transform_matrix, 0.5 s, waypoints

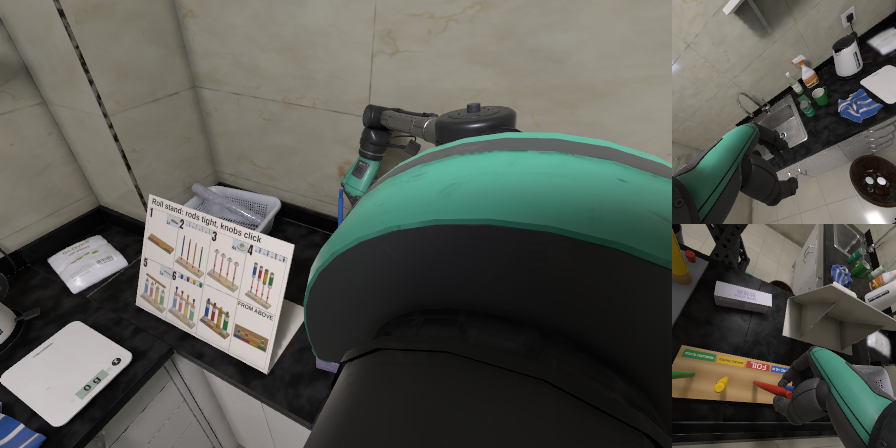R 268 -715 1023, -14 -32 -94, 36 87 -35, 3, tips 14 33 124, 16 59 125, 7 44 69, -9 40 61, -21 39 55. L 387 300 1253, -1 0 -100, -99 -14 1, 30, tips 15 -24 125, 24 -69 126, 6 -69 126, -10 -41 66, -21 -39 59. Base. Head -63 38. Camera 41 -77 1506, 35 -70 -62, -89 -45 0
right matrix: -0.924 0.357 -0.139 0.268 0.383 0.867 -0.319 -0.715 0.007 -0.347 -0.938 1.023; gripper: 0.003; thumb: 0.014 0.033 0.124; index: 0.016 0.059 0.125; middle: 0.007 0.044 0.069; ring: -0.009 0.040 0.061; little: -0.021 0.039 0.055
left matrix: 0.140 -0.990 -0.009 0.387 -0.990 -0.140 0.004 0.300 -0.005 0.008 -1.000 1.253; gripper: 0.030; thumb: 0.015 -0.024 0.125; index: 0.024 -0.069 0.126; middle: 0.006 -0.069 0.126; ring: -0.010 -0.041 0.066; little: -0.021 -0.039 0.059
base: 0.000 0.000 0.000
head: -1.101 0.667

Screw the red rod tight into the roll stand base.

right matrix: -0.042 0.937 -0.346 0.267 0.999 0.038 -0.018 -0.716 -0.004 -0.347 -0.938 1.024; gripper: 0.000; thumb: 0.017 0.044 0.120; index: 0.018 0.049 0.121; middle: 0.007 0.044 0.063; ring: -0.010 0.041 0.057; little: -0.021 0.041 0.051
left matrix: 0.140 -0.990 -0.008 0.386 -0.990 -0.140 0.004 0.301 -0.005 0.008 -1.000 1.252; ring: -0.010 -0.041 0.067; little: -0.022 -0.039 0.059
